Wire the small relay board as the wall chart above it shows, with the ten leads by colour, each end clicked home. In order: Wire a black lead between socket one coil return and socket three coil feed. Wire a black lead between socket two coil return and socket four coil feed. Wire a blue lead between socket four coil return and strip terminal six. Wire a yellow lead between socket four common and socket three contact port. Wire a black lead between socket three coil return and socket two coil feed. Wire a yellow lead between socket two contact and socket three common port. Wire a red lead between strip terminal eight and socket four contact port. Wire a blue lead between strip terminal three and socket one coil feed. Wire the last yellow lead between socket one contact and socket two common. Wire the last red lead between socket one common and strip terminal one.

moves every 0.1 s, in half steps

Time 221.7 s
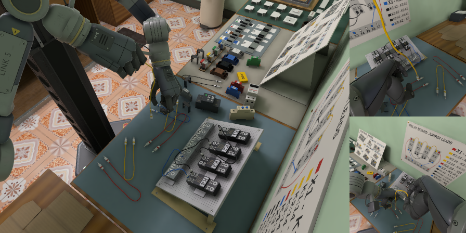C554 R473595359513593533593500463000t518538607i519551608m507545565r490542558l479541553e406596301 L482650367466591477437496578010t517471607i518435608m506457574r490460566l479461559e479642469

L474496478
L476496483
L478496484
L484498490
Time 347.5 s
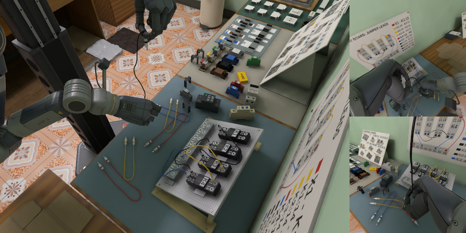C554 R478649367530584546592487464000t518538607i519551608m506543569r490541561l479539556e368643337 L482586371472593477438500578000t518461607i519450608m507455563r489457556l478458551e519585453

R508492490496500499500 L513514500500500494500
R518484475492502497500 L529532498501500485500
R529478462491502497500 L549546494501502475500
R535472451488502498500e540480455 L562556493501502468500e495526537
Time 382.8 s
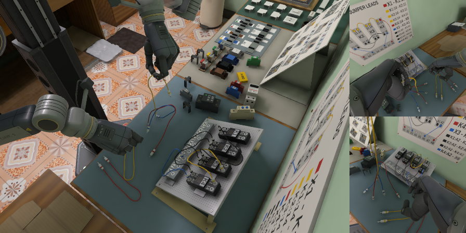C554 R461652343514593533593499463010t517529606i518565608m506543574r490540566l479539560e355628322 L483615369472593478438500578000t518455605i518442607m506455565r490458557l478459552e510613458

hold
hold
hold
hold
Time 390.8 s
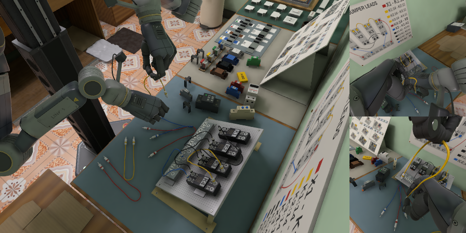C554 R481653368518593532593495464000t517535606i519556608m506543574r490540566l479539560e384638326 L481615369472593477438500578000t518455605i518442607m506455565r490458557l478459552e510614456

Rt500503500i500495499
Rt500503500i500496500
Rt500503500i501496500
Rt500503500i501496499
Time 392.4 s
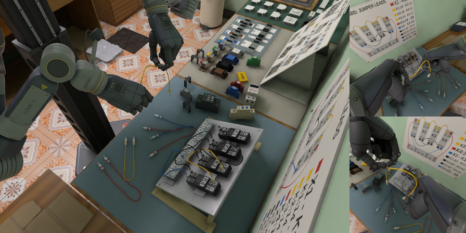C554 R473625358516593533593497463000t518539607i520550608m506544567r490540559l479539554e388626313 L487613377473593476434500575000t518455605i518442607m506455565r490458557l478459552e508615464

R489394490501500503500m500500497l500501498e558424453 L499490504500494500500
R496398501m500500497r500501498e565420462 L492492493501496498500
R501404509501498503500m500501498e567420473 L488494487500496500500
R504420512m500501498r499501499l500501499e557430482 L486494486
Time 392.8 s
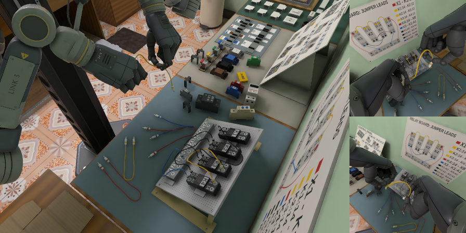C554 R472603358514593533593499464000t518539607i520550608m506544563r491541557l479540552e401609305 L485612375474593475432500573000t518455605i518442607m506455565r490458557l478459552e510613461

R505438510499500502500e543442488 L487494489500498500500
R502456507r499501499e523454489 L490496492
R501470504r500501499l500501499e508466490 L493498495
R499486504 L494498498
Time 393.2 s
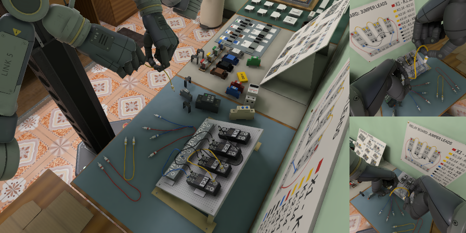C554 R473595359514594533593499464000t518539607i520550608m506545563r490542556l478542551e407598302 L484611373474593475431500573000t518455605i518442607m506455565r490458557l478459552e511612458

Rr500501499
hold
hold
Rr500501500
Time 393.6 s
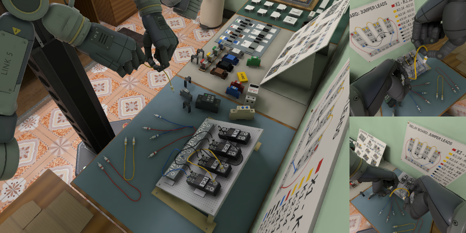C554 R473595359513593533593499464000t518539607i520550608m506545563r490543556l478542551e407597302 L483611373474593475431500573000t518455605i518442607m506455565r490458557l478459552e511612457

hold
hold
hold
hold
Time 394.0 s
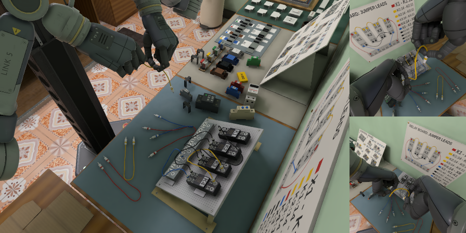C554 R473595359514593533593499464000t518539607i520550608m506545563r490543556l478542551e407597302 L483611373474593475431500573000t518455605i518442607m506455565r490458557l478459552e511612457

hold
Lt500499499
Lt500505501i500498500m500501504r500500502l500500502
R497498501 Lt500513503i499495501m500501507r500502506l501502505
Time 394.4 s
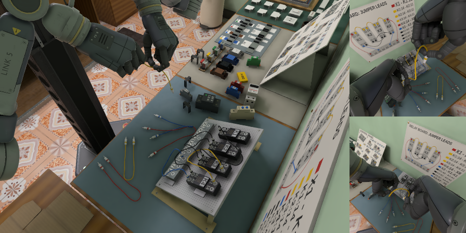C554 R473595359513593533593499464000t518539607i520550608m506545563r490543556l478542551e407597302 L483611373474593475431500573000t518457605i518441607m506456567r490458558l478459553e511612457

Lt500515502i499494501m500501508r500501505l500501504
Lt500512502
Lt500506500r500500502l500500502
Lt500502499m500500502r500500502
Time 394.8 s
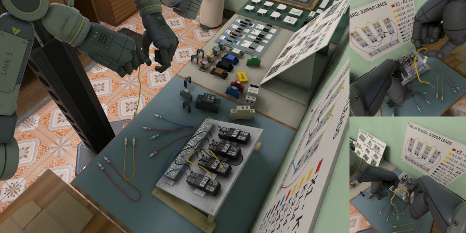C554 R473595359513593533593499464000t518539607i520550608m506545563r490543556l478542551e407597302 L483611373474593475431500573009t518470607i518436608m506457573r490459563l478460557e511612457

Lr500500502
L505502510r500500502l500500501
L520506528l500500501
L532516548500502500500e475526568
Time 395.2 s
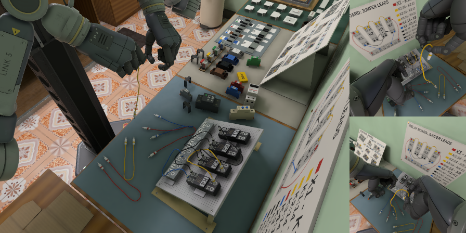C554 R473595359514593533593499464000t518539607i520550608m506545563r490543556l478542551e407597302 L486612376474593475431500573009t518470606i517436608m506457574r490459565l478460559e510613461

L540532559500504500500e455544588
L536554553500506500500l501501501e436562583
L520578533500506500500e420572562
L510594514500504500500e411570546
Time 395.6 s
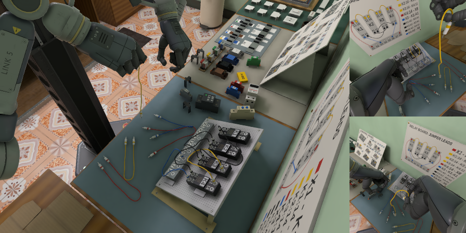C554 R473595359513593533593499464000t518539607i520550608m506545563r490543556l478542551e407597302 L493626386473593476434500575009t518470606i517436608m506457574r490459566l479461560e497626478

L504598508501504498500e408564537
L502594507501504498500e411552529
L502586507500504500500e420538522
L502572505500504500500
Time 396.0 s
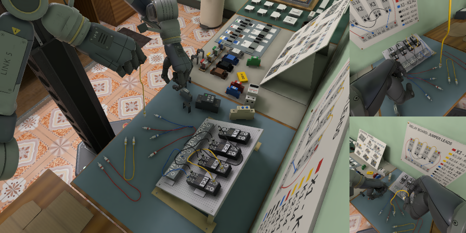C554 R473595359513593533593499464000t518539607i520550608m506545563r490543556l478542551e407597302 L494646387472593477437500577009t518470606i517436608m506457574r490459566l479461560e477637485

L501552504
L501530504
L499512502
hold
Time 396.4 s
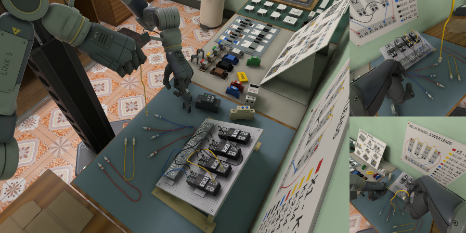C554 R473595359513593533593499464000t518539607i520550608m506545563r490543556l478542551e407597302 L494652387472593477437500578009t518470606i517436608m506457574r490459566l479461560e470640486

hold
hold
hold
hold
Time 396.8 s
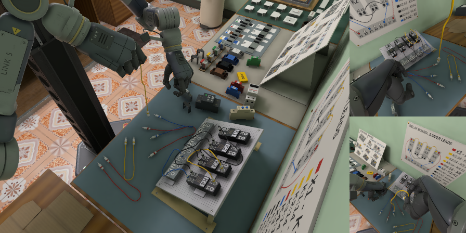C554 R473595359513593533593499464000t518539607i520550608m506545563r490543556l478542551e407597302 L494652387472593477437500578009t518470606i517436608m506457574r490459566l479461560e470640486

hold
hold
hold
hold
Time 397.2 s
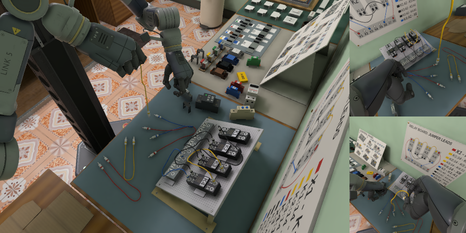C554 R473595359513593533593499464000t518539607i520550608m506545563r490543556l478542551e407597302 L494652387472593477437500578009t518470606i517436608m506457574r490459566l479461560e471640486

hold
hold
L483496481498502499500
L467490461496502499500
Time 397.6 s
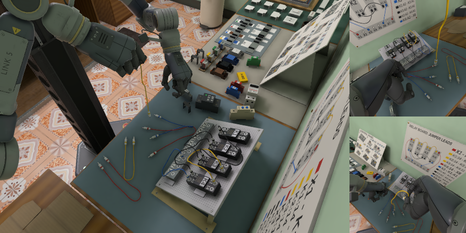C554 R473595359513593533593499464000t518539607i520550608m506545563r490543556l478542551e407597302 L492651385472593477438501578009t518470606i517436608m506457574r490459566l479461560e471640485

L452486440494500498500
L446484432494498498500
L448486437494500498500
L458490451
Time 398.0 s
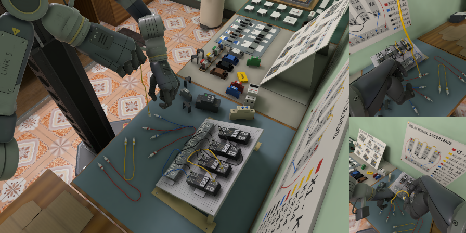C554 R473595359514593533593499464000t518539607i520550608m506545563r490543556l478542551e407597302 L482649371473593474438504578009t518470606i517436608m506457574r490459566l479461560e474643473

L467494467496500501500
L474496478e510500478
L476498483e511498481
L478498484
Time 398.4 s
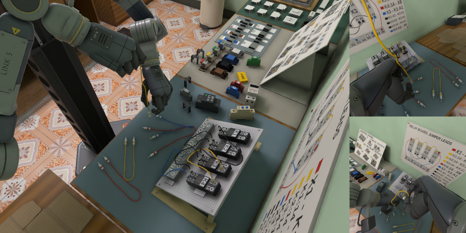C554 R473595359513593533593499464000t518539607i520550608m506545563r490543556l478542551e407597302 L476648365473592472438505578009t518470606i517436608m506457574r490459566l479461560e476644468

L484498490500500500500
hold
hold
hold
L499500502
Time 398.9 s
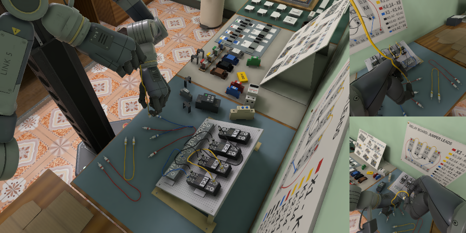C554 R473595359514593533593499464000t518539607i520550608m506545563r490543556l478542551e407597302 L475648364473592472438505578009t518470606i517436608m506457574r490459566l479461560e477644466

L500502500t500496500i501504500
Lt500495500i501505500
Li501505500
Li500505500
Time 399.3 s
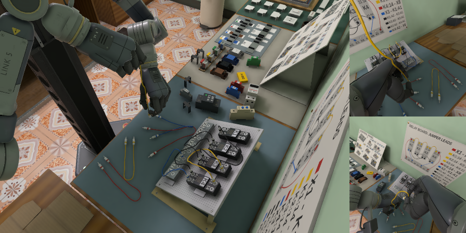C554 R473595359514593533593499464000t518539607i520550608m506545563r490543556l478542551e407597302 L475648364473592473438505578002t518466606i519440608m506457574r490459566l479461560e477644466

Li500505500
Lt500499500i500505500
Lt500498500i501505500
Lt500497500i501505499
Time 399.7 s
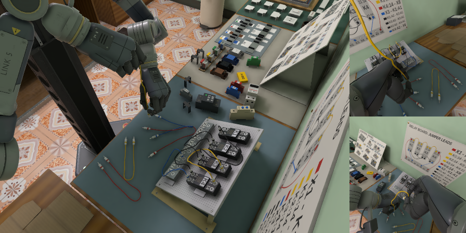C554 R473595359514593533593499464000t518539607i520550608m506545563r490543556l478542551e407597302 L475648364473592472438505578000t518464606i519446608m506457574r490459566l479461560e477644466

Lt500497500i501505499
Lt500497500i501505499
Lt500496500
hold
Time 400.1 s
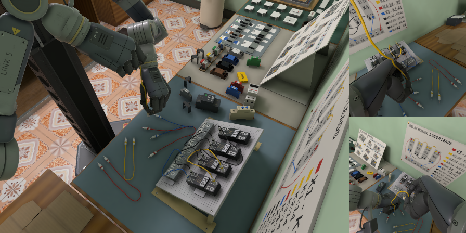C554 R473595359514593533593499464000t518539607i520550608m506545563r490543556l478542551e407597302 L475648364473592472438505578000t518462607i520449609m506457574r490459566l479461560e477644466

Lt500499499i500501499
Lt500495497i500505496m500500499r500500499l500500499
Lt501492495i501509494m500500497r500500497l500500497
Lt501489494i502511493l501500497
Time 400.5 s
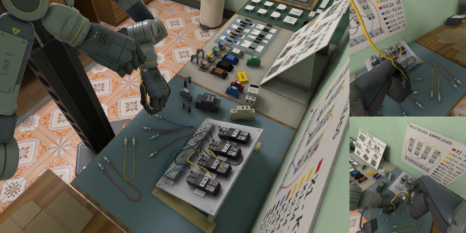C554 R473595359514593533593499464000t518539607i520550608m506545563r490543556l478542551e407597302 L475648364473592472438505578000t518462606i520450608m506457573r490459564l479461558e477644466

Lm500500497r500500497
Lm500500497r500500497l501499497
Lm500500497
Lm500500497r500500497
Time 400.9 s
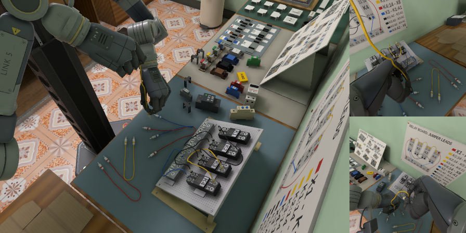C554 R473595359514593533593499464000t518539607i520550608m506545563r490543556l478542551e407597302 L475648364473592472438505578000t518462607i519450608m507457569r490460561l479460555e477644466

Lm500500497r500500497l500500498
Lm500500497l500500498
Lm500500497r500499497l500500498
Lm500500497l500499498
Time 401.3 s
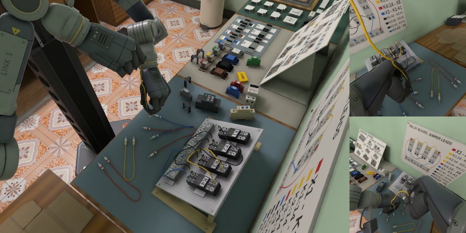C554 R473595359514593533593499464000t518539607i520550608m506545563r490543556l478542551e407597302 L475648364473592472438505578000t518462607i519450608m507457565r490459558l479460552e477644466

hold
Lm500499498r499499499
R504506495501500498500 L505496498499500497500l500499499
R514518478500498494500 L521488489498500495500r499499499
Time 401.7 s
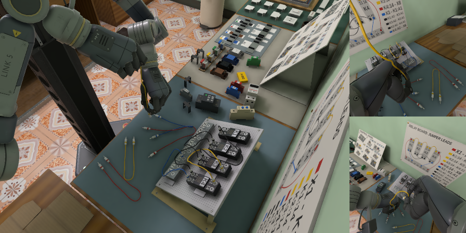C554 R474596358515593533593498464000t518539607i520550608m506545563r490543556l478542551e407598302 L477647364474592472438506578000t518462607i519450608m507456563r490458556l478459551e477644466

R528528459500496489500 L540478478496500494500m500499499r500499499
R540530438497494484500 L559468466495498492500
R547532423496492482500e447558513 L572460460491498488500r500499500e560464475
R551536418497492480500e449556518 L574458459490498488500e559460477
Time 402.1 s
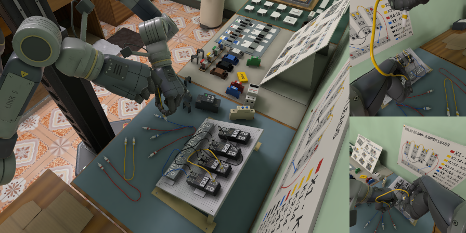C554 R484603343523592533594487469000t518539607i520550608m506545563r490543556l478542551e397610304 L491640356481593468438514577000t518462607i519450608m507455562r490457556l478458551e488638461

R550540420497492478500e460556524 L576458460491498488500
R550540420497492478500e471550528 L576458460491500488500
R550542420497492478500e482540525 L576458460490500488500
R552542421497492478500 L577460458490498488500
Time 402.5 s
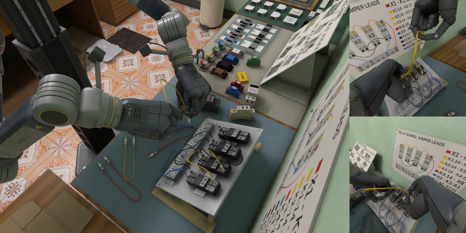C554 R496612326535587533593472475000t518539607i520550608m506545563r490543556l478542551e390620309 L508632346489592462439524576000t518462607i519450608m507455562r490457556l478458551e498629456

R552542421497492480500 L577472458490498486500
R552542421497492480500 L578494456490498486500
R551544423497492478500 L573520456490498486500
R551548425497492478500 L565544462490498486500e496502488
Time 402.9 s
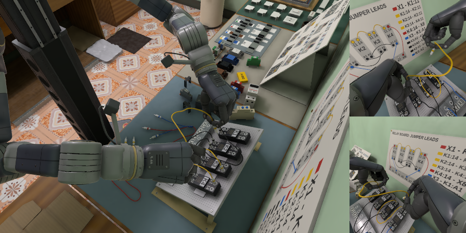C554 R508622308546582535589458482000t518539607i520550608m506545563r490543556l478542551e393625313 L525632336498590456441535573000t518462607i519450608m507455562r490457556l478458551e502625451

R549554430497492478500 L551556470491498488500
R546560438497494480500 L538552478493498491500
R540560453497494484500 L525544484
R527550472 L517538489
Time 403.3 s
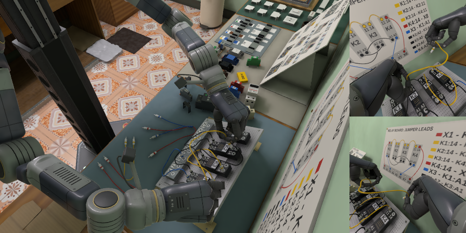C554 R518634296554576537584447487000t518539607i520550608m506545563r490543556l478542551e402625316 L533643331503588452443541571000t518462607i519450608m507455562r490457556l478458551e500627449

R515534488 L508528495
R505514498
R499500502498502499500
L499498504
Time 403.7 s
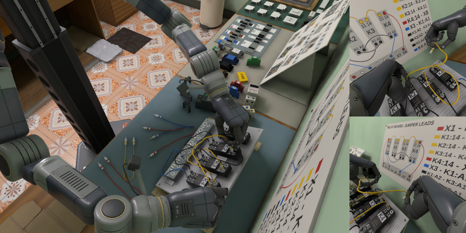C554 R519637295554576536583446487000t518539607i520550608m506545563r490543556l478542551e404625317 L534645330503588452443541571000t518462607i519450608m507455562r490457556l478458551e500627448

L499500502
hold
hold
hold
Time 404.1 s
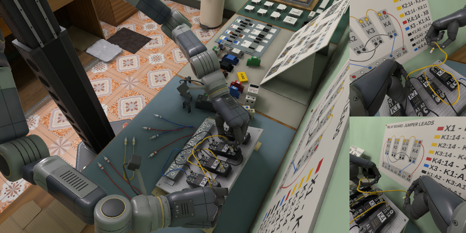C554 R519638295554576536583446487000t518539607i520550608m506545563r490543556l478542551e404625317 L534646330503588452443541571000t518462607i519450608m507455562r490457556l478458551e500627448

hold
hold
L501500503504500506500
L504500501509500510500
L504498499512500513500
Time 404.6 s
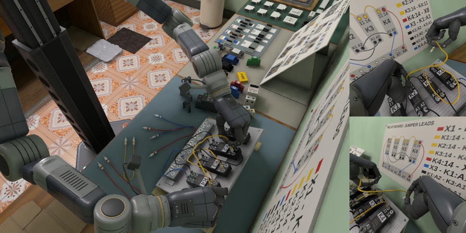C554 R519637295554576536583446487000t518539607i520550608m506545563r490543556l478542551e404625317 L534646330500589455441536572000t518462607i519450608m507455562r490457556l478458551e501626447

L503500499510500512500
L500498500506500506500
hold
R497498503
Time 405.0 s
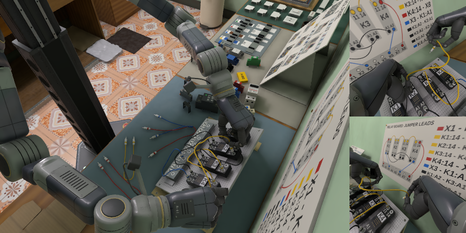C554 R519638295554576536583446487000t518539607i520550608m506545563r490543556l478542551e404625317 L535646330495592460439529574000t518462607i519450608m507455562r490457556l478458551e503623445

L499500502500500500500
L499500502
hold
hold
